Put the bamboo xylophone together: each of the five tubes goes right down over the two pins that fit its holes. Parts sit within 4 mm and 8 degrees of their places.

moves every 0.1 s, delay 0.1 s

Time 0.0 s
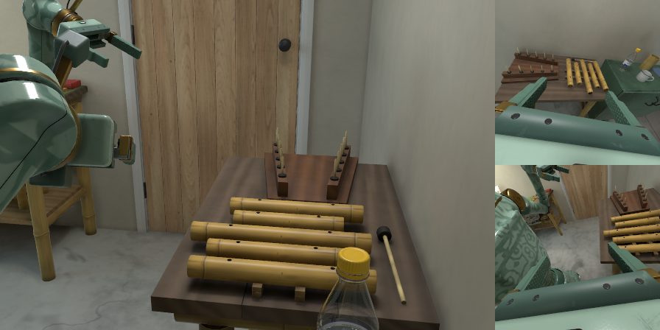C520 R448545388487544589599508510110e414571306 L434536513585541468464501407110e366581546

hold
B502502498
B505506494
B511511488
B517516482
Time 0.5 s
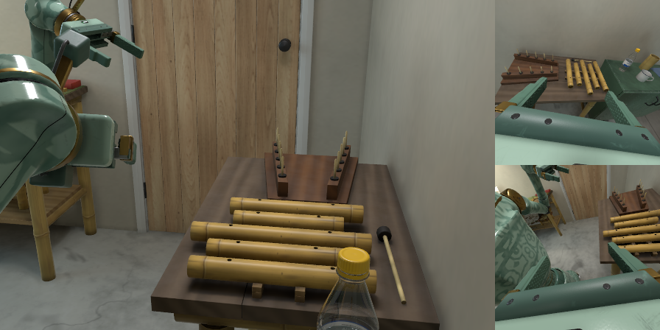C520 R449545388488543589599508509110e414571306 L436536513585541467463501407110e367581547

R501500501 B521521476
B524524473
B527527470
L499499500 B528527470
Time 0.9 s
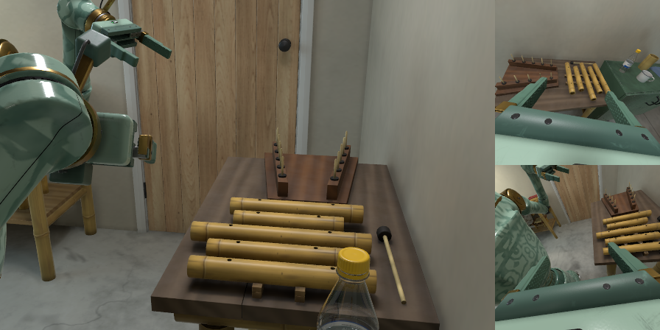C520 R455545391495544590600508502110e414571310 L451536516582541461457501410110e383581553

B527527470
B526525472
B523523474
B519519479
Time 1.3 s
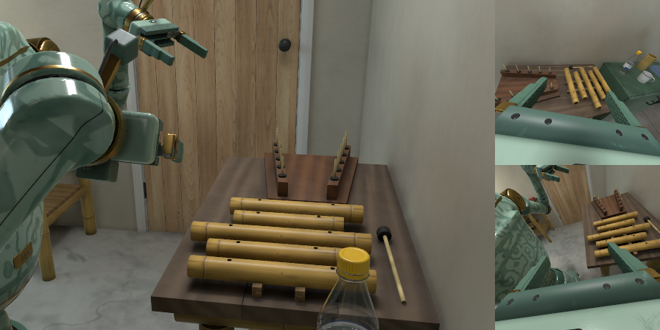C520 R463545393502544590599508493110e416571316 L470536518578541454449501414110e406581561

B514514484
B508508491
hold
hold
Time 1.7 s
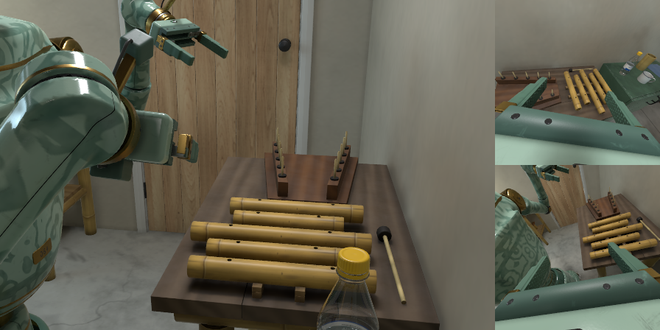C520 R467545393506544590599508489110e416571320 L479536518576541451445501416110e419581565

hold
hold
hold
hold
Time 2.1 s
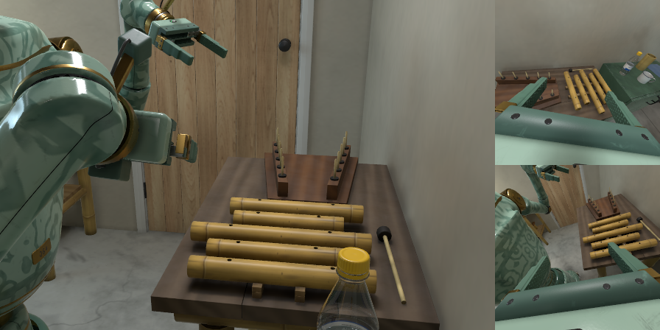C520 R467545393506544590599508490110e416571320 L479536518577541451446501416110e419581565

L505502496500499500500
L513505492501498501500
L524510486501496502500
L531515480501495503488
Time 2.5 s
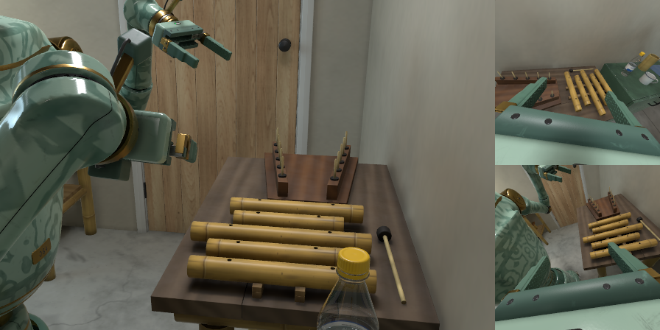C520 R467545393506544590599508490110e416571320 L484539515577543454448500414110e420580565

L534521473502494504500
L535525470502493505483e521487500
L532528467502493505500e526489496
L529530466502493506489e530491491
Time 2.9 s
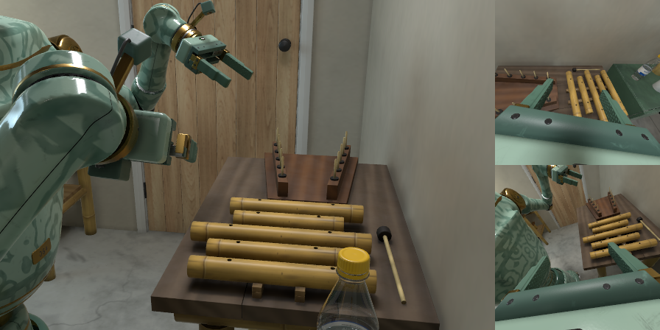C520 R467545393506544590599508489110e416571320 L497547505578549461455500411088e426576566

L525532465502493507500e532489490
L521533464502494507490e532486489
L516532467502494507500e529479492
L512529470501495507500e526468497
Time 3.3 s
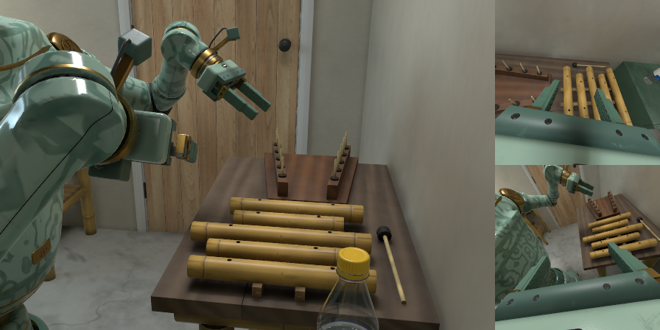C520 R467545393506544590599508489110e416571320 L508561490576558470464499407067e439571562

L509527473501496507489e526459497
L508529473502496508500e528459492
L507530473502495509494e530465484
L506533470503495510500e533474474
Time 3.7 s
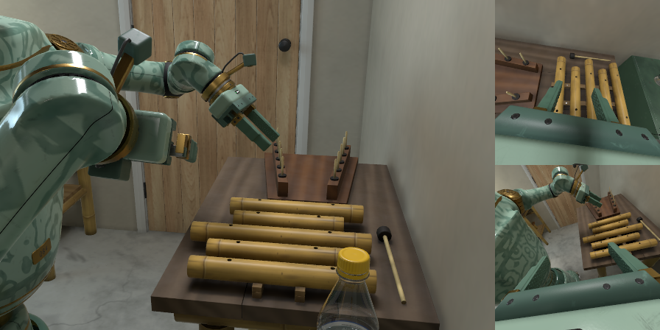C520 R467545393506544590599508490110e416571320 L512574479571567477471498404050e450556559

L504537467503494512500e534488464
L503539466504494514500e533497458
L501539466504494515500e529497456
L500533471504495513500e523493461
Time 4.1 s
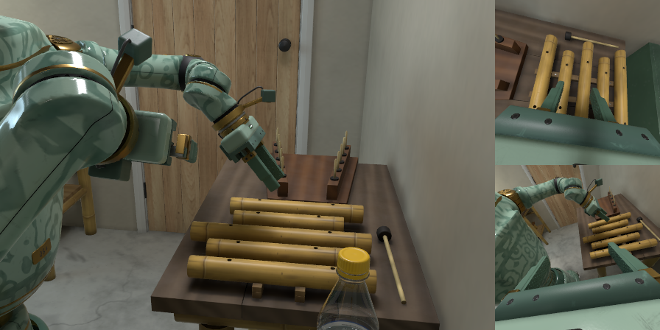C520 R467545393506544590599508490110e416571320 L514590465559580487480498402050e464550545

L499524478503496510500e516492470
L498516487502498508500e510493480
L498509493501499505500e506493488
L499503497
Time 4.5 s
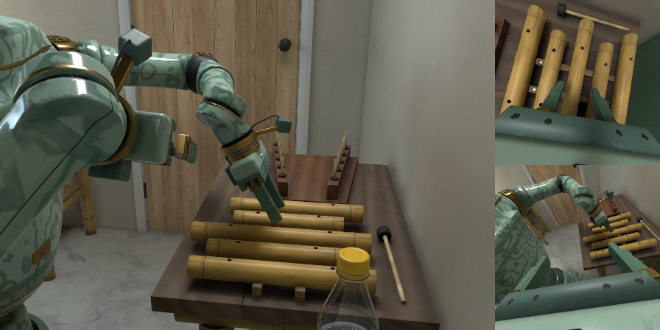C520 R467545393506544590599508490110e416571320 L514600457548588493486500401050e473546531

hold
L500499500500500500500
hold
hold
hold
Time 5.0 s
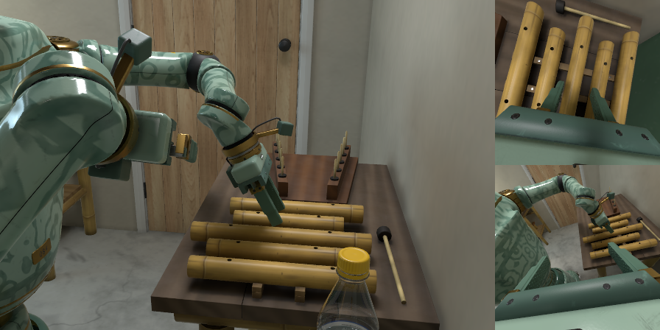C520 R467545393506544590599508490110e416571320 L514600456547588493486500401050e473546530

hold
hold
L499499501
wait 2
L500501500
L501505501
L503511502
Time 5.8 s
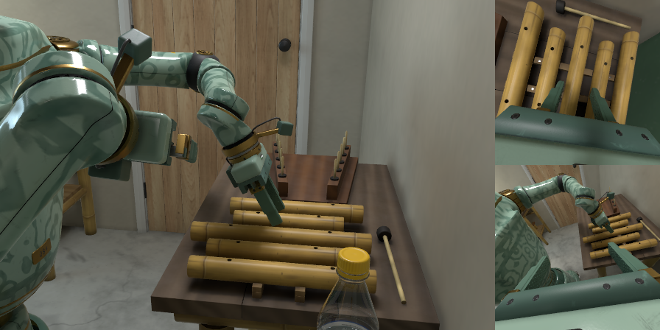C520 R467545393506544590599508490110e416571320 L514601457547588493486500401050e473546531

L504517503
L504522503
L502523502
L500521500
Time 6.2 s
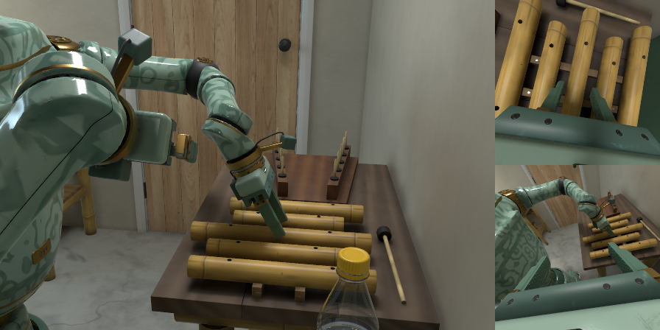C520 R467545393506544590599508490110e416571320 L516608458547588493486500401050e472550531

L499517500
L499513500
L499507500
L500502500
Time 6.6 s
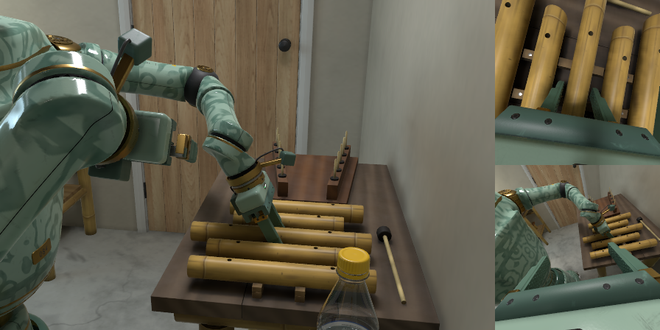C520 R467545393506544590599508490110e416571320 L516615458547588493486500401050e471555530

hold
L499500500500500500460
L499500500500500500460
L500499500500500500463
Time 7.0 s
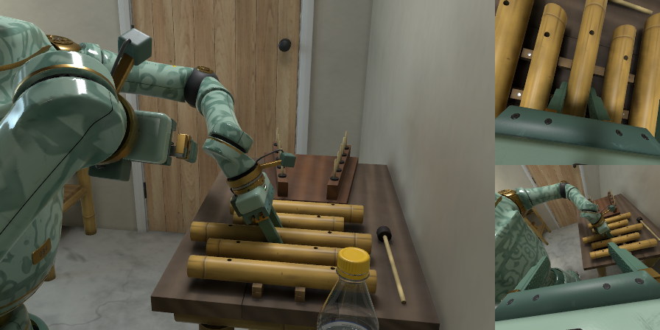C520 R467545393506544590599508490110e416571320 L516616458547588493486500401037e471555530

hold
hold
hold
L499492500
L499483500
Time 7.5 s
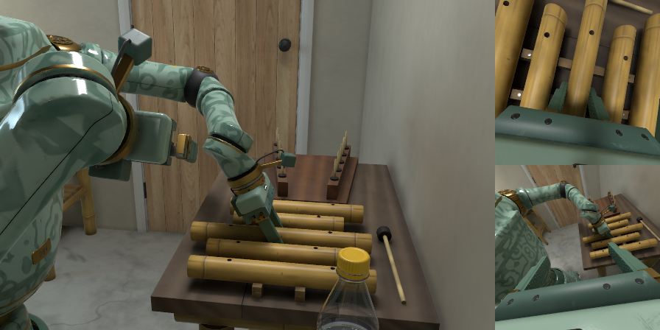C520 R467545393506544590599508490110e416571320 L516615458547588493486500401037e471555530

L499469500
L500459502
L502451507
L504451515
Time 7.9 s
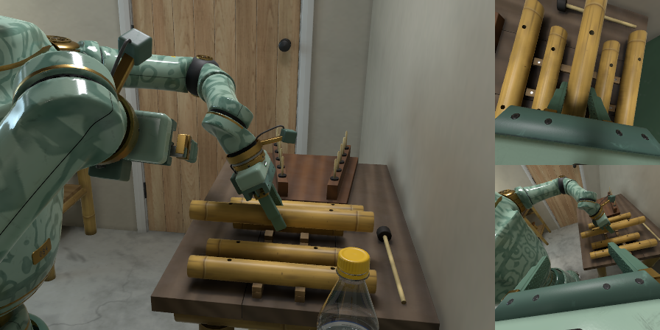C520 R467545393506544590599508490110e416571320 L516602458547588493486500401037e472549531

L507459528
L510469540
L512480548
L513488551
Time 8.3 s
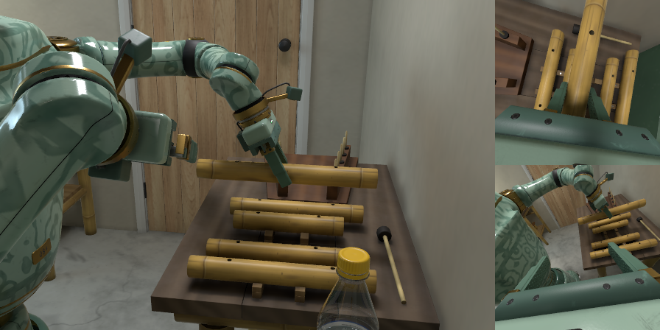C520 R467545393506543590599508490110e416571320 L520586471547588493486500401037e468540541

L514494552500500499500
L514497552
L513499552e476498526
L513499552
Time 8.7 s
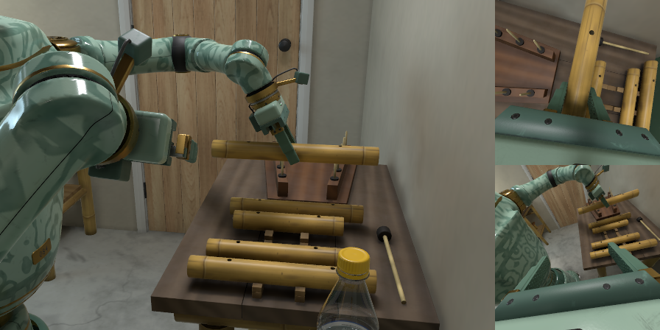C520 R467545393506544590599508490110e416571320 L525584493547588493485500401037e458539555

L513499553
L513500552
L514499552
L514498552
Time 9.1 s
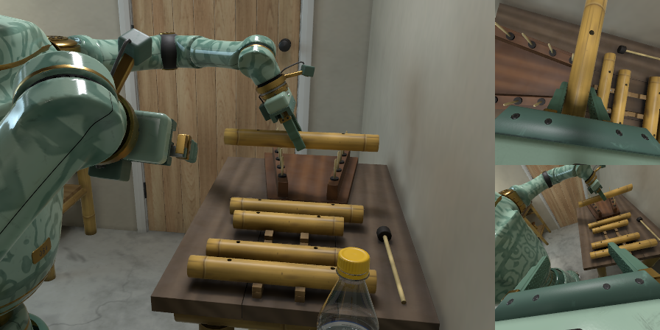C520 R467545393506544590599508489110e416571320 L531584518547588493485500401037e447539565

L513498553
L513499553
L513500552
L513501552
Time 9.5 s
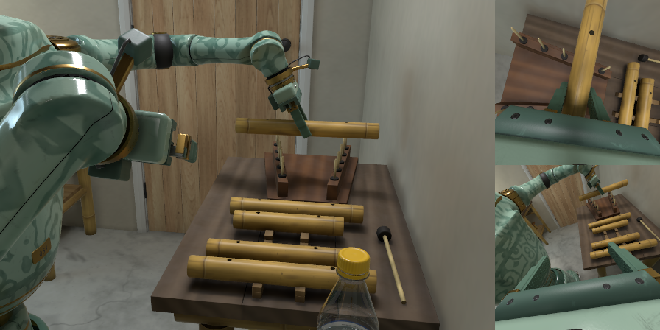C520 R467545393506544590599508489110e416571320 L536584538547588493485500401037e443539568

L513502551
L513503548
L510503539
L507503528
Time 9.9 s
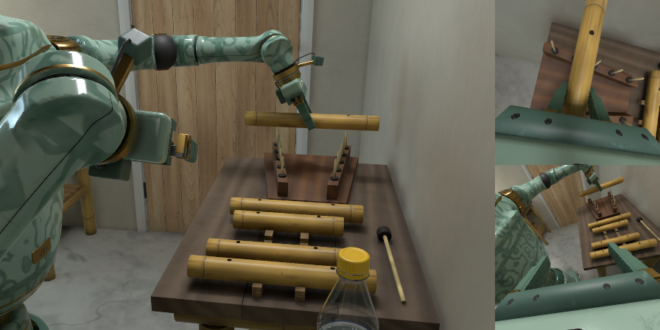C520 R467545393506544590599508489110e416571320 L542586561547588493485500401037e444540567

L504501518
L502500510
L501499504
hold
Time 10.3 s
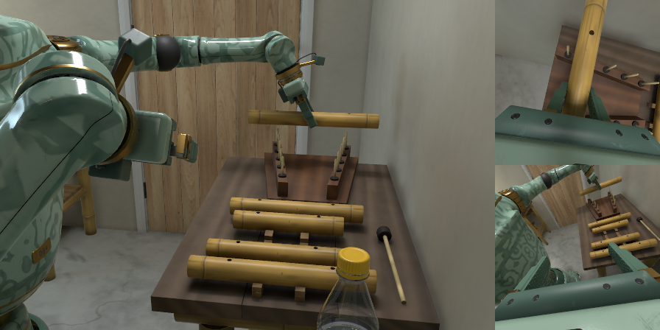C520 R467545393506544590599508489110e416571320 L543587566547588493486500401037e445540566

hold
hold
hold
L500500507
L501501515
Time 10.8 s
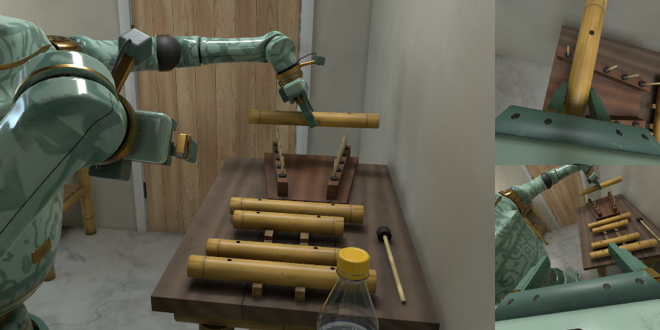C520 R467545393506544590599508490110e416571320 L543586566547588493486500401037e445540566

L502502518
L502504518500499499500
L501507513
L500510508
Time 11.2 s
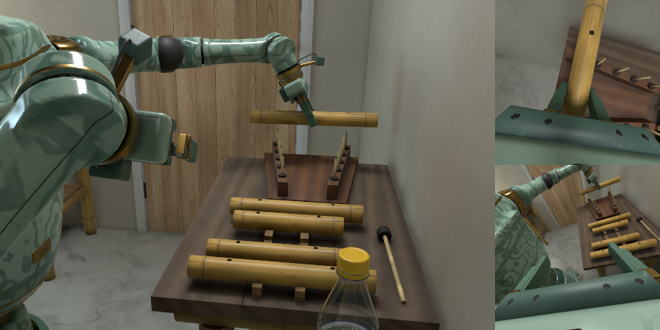C520 R467545393506544590599508490110e416571320 L544589574548588493486500401037e446541565

L500510503
L500509500
L500511499
L499514500
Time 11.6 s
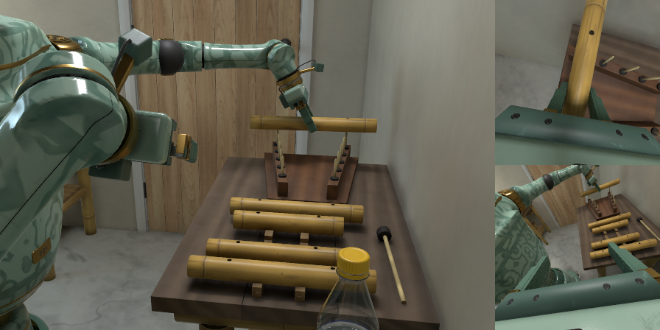C520 R467545393506544590599508490110e416571320 L544594575548588494486500401037e447543565

L499517500
L499517500
L499514500
L499511500
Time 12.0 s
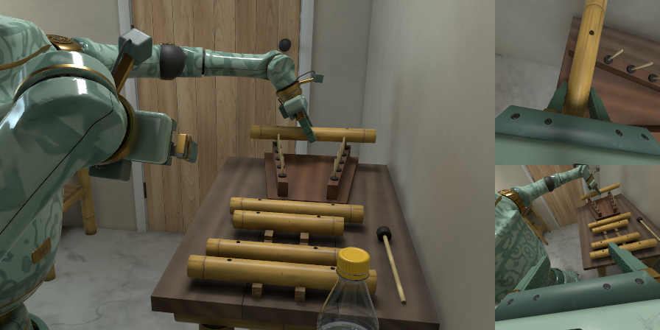C520 R467545393506544590599508490110e416571320 L544600575548588494486500401037e447545564

L499508500
L500504500
L500502500
hold
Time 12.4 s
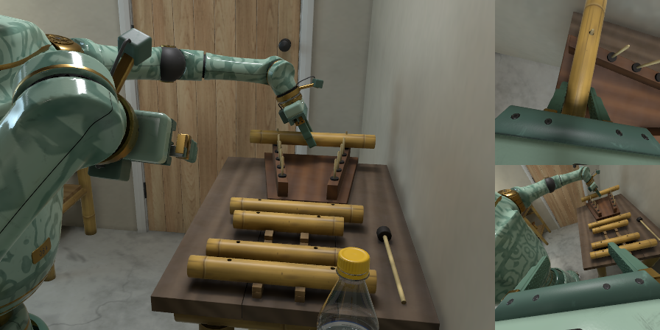C520 R467545393506544590599508490110e416571320 L544603575547588494486500401037e448547564

hold
L500502500499500500510
L500502500499500500509
hold
hold
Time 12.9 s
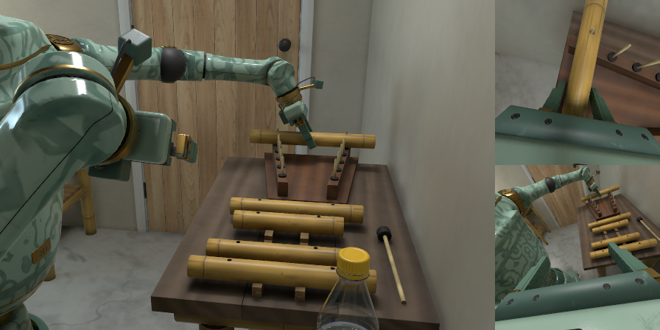C520 R467545393506544590599508490110e416571320 L544604575547588493486499401046e448547563

L499494500e499494502
L499487500
L499474499
L498461496
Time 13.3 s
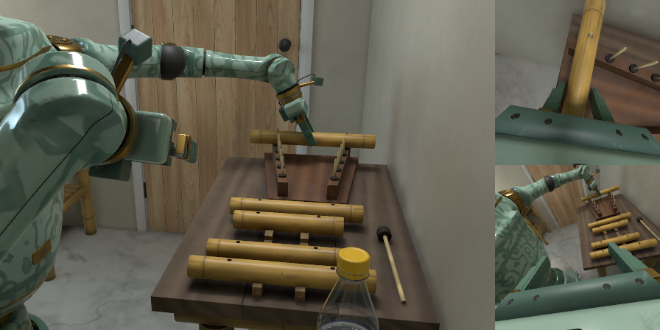C520 R467545393506544590599508490110e416571319 L544600575547588493486500401046e448545564

L496459485
L492467466501500500500
L489480453
L488490446
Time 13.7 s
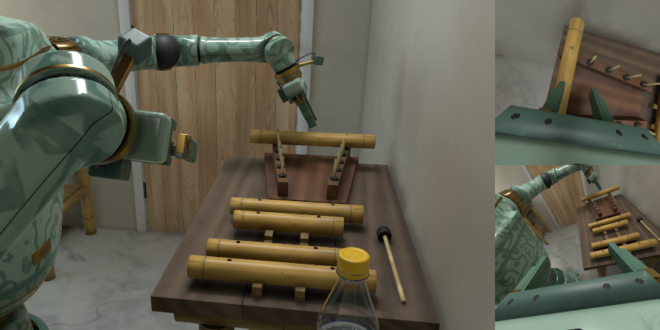C520 R467545393506544590599508490110e416571319 L542585562548588494487501401046e443539568

L488496444
L487499444499501501500
L487500444
L487500443
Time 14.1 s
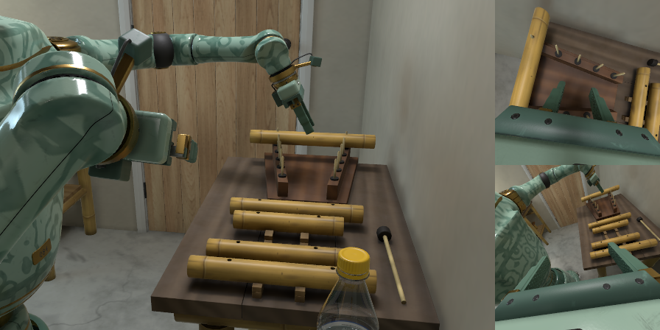C520 R467545393506544590599508490110e416571320 L538584542547588494486500401046e442539568

L488500444500500501503
L488500444
L488500444e518497486
L487501444e520496483
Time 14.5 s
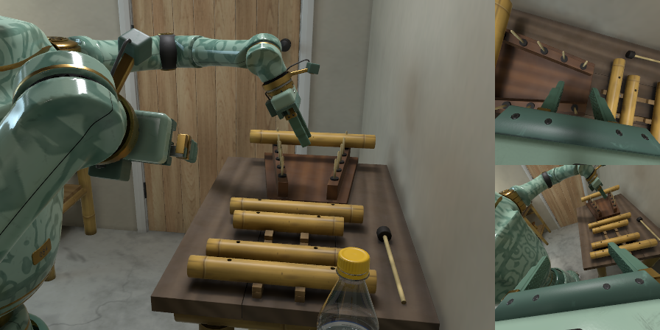C520 R467545393506544590599508490110e416571320 L533584518547588494486500401049e448539564

L487503445
L487505444500501501500
L488507445
L488509445
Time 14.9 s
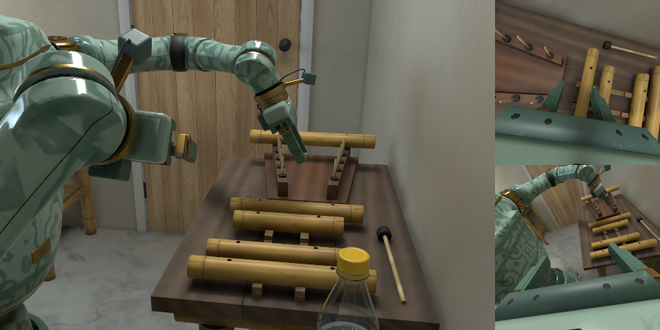C520 R467545393506544590599508490110e416571320 L528586494546588494486500401049e457539556

L487510445
L487512446
L488513447
L488514446
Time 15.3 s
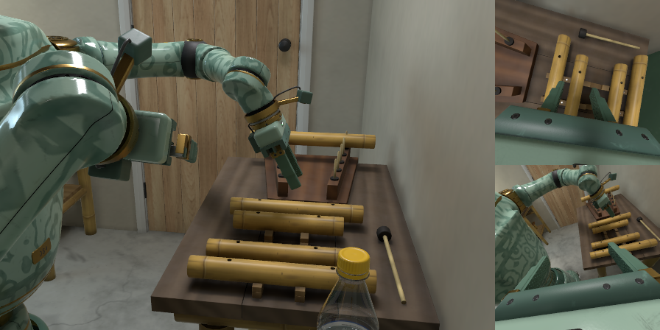C520 R467545393506544590599508490110e416571320 L523591471546588494486500401049e467541543

L488514446
L488514447
L488514447e513500453
L488514447e511496451
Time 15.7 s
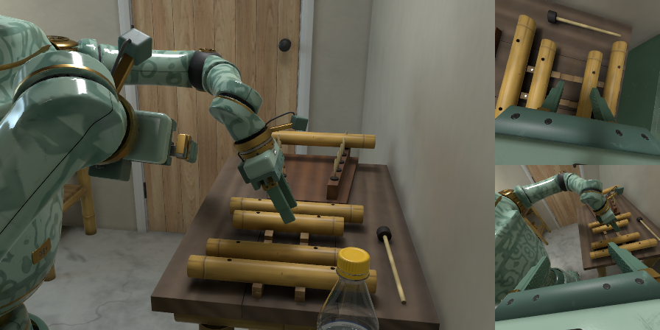C520 R467545393506544590599508490110e416571320 L519597448546588494486500401049e475544524

L489512453e507495455
L491510463e503496463
L494506474e501497474
L496503485
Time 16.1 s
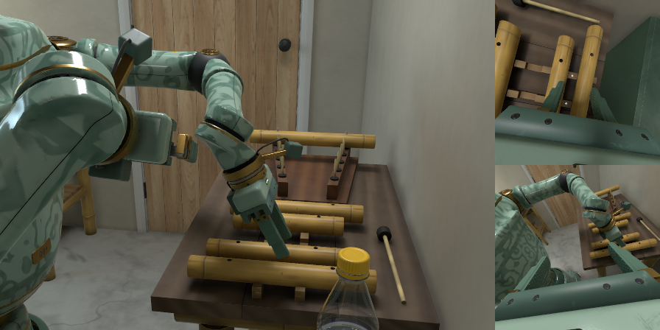C520 R467545393506544590599508490110e416571320 L515602430547588494486500401049e478542505

L498501493
L499500498
hold
hold
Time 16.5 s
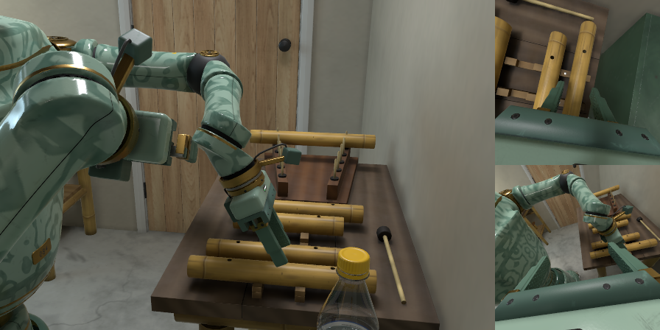C520 R467545393506544590599508490110e416571320 L515603427547588493485500401049e479542501

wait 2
L500507500
L500515499
L500522499e499509496
L500524500e499506495
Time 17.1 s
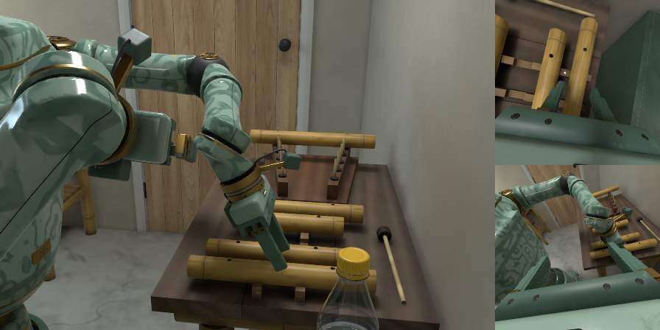C520 R467545393506544590599508490110e416571320 L515606427547588493485500401049e478544501

L499521500e499507496
L499516500e499508498
L500509501
hold
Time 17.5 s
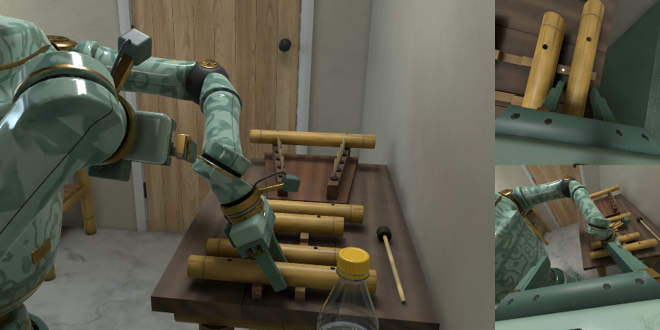C520 R467545393506544590599508490110e416571320 L515615427547588493485500401049e478548499

hold
L499499500500500500460
L499499500500500500460
L499499500500500500463
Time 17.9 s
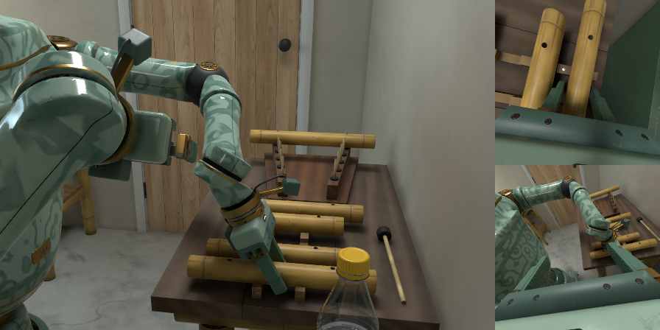C520 R467545393506544590599508490110e416571320 L515616427547588493485500401037e478548499

hold
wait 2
L500492500
L500482500
L500468500
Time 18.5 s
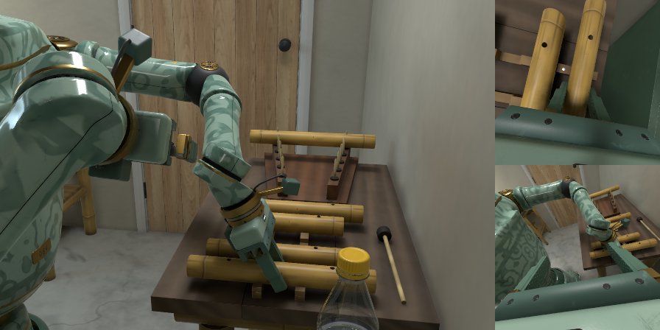C520 R467545393506544590599508490110e416571320 L515615427547588493485500401037e478547499

L500457503
L501452511
L504453521
L508461534
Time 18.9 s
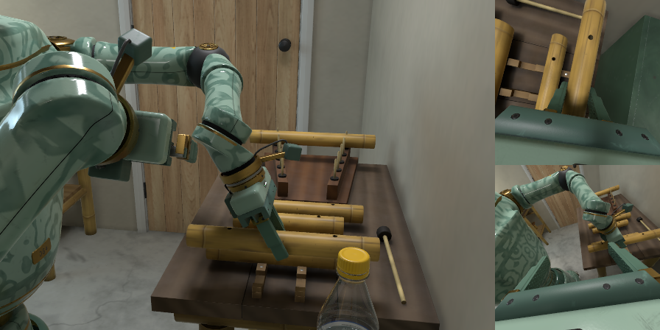C520 R467545393506543590599508490110e416571320 L515599428547588493485500401037e479537503

L510472544
L511483551
L512491554
L512496555
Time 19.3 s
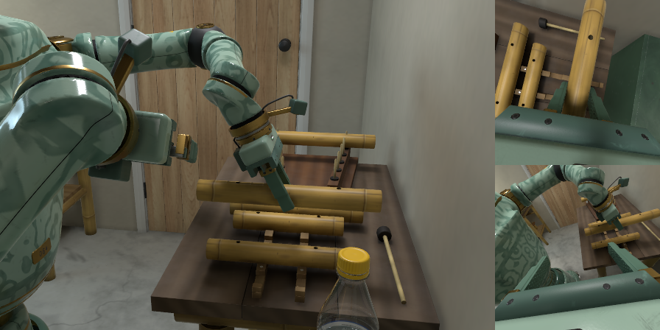C520 R467545393506543590599508490110e416571320 L519586445547588493485500401037e476530519

L512498555
L511499554
L511499554
L511500554
